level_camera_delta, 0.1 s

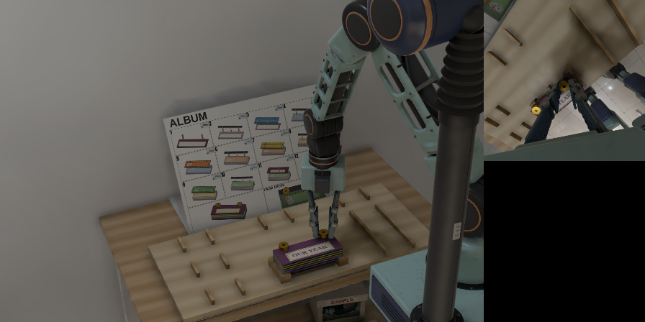R 134 1119 1486, 1 100 -1, 99 -1 -14, 22. Base. Camera 1214, -3 53 85, 100 5 0

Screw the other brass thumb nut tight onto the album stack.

R500504500500500500494 B500500500
